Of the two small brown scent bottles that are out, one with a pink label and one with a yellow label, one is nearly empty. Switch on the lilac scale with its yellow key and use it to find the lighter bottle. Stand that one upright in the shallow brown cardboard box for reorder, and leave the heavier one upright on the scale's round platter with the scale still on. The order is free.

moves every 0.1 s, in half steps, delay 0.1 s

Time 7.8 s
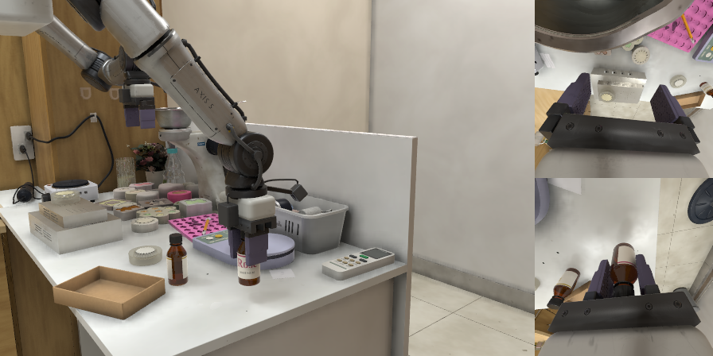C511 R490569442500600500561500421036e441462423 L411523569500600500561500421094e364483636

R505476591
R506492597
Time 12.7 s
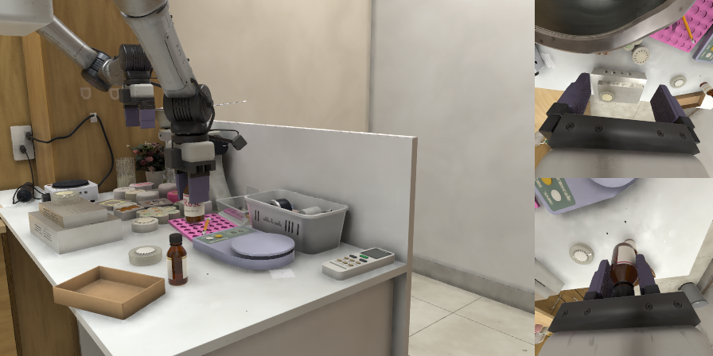C511 R457552466500600500561500421037e445439417 L411523569500600500561500421094e364483636

R413500438
R415506439
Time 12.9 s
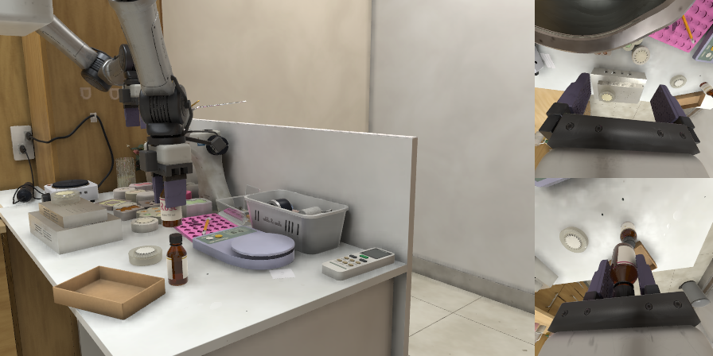C511 R450552461500600500561500421037e445437417 L411523569500600500561500421094e364483636

R417516439
R425538447
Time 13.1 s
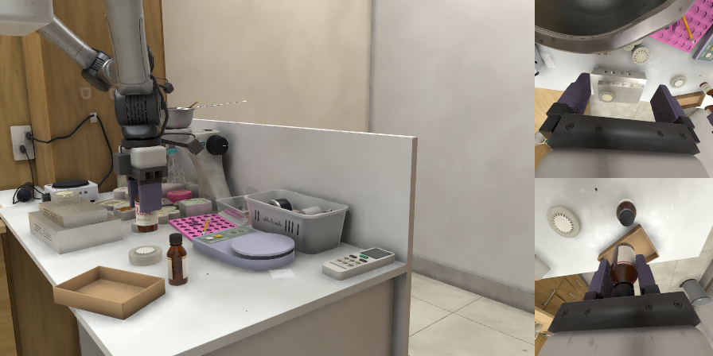C511 R438552453500600500561500421037e444434416 L411523569500600500561500421094e364483636

R441564459
R463572474
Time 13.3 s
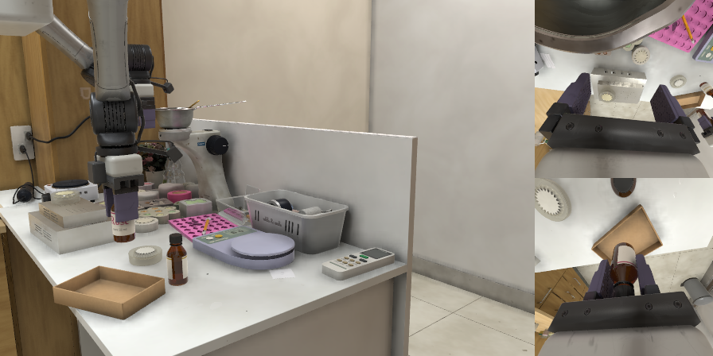C511 R430558448500600500561500421036e440440414 L411523569500600500561500421094e364483636

R482560488
R497538497
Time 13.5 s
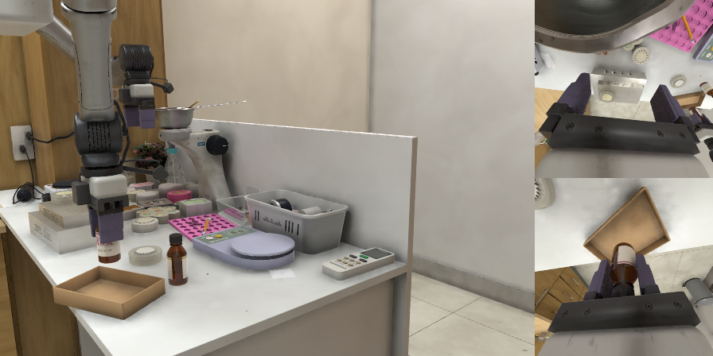C511 R427564446500600500561500421036e438444413 L411523569500600500561500421094e364483636

R500516500
R502502500
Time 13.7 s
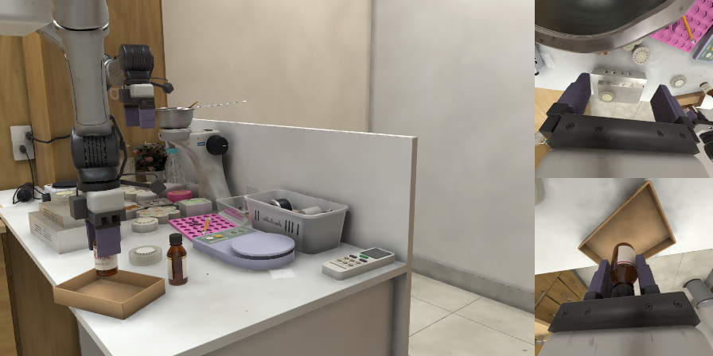C511 R426569445500600500561500421036e435448413 L411523569500600500561500421094e364483636

hold
hold
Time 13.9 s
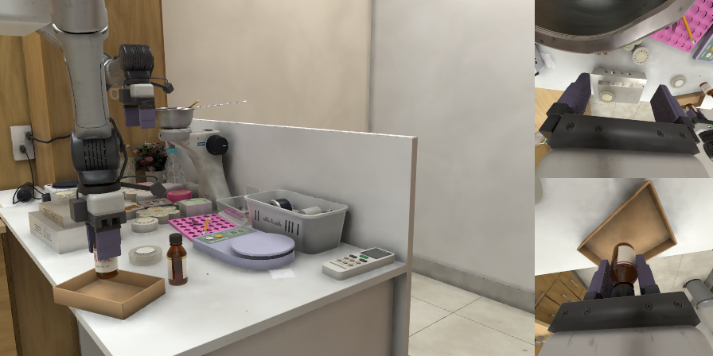C511 R426569445500600500561500421036e435448413 L411523569500600500561500421094e364483636

hold
R500520500
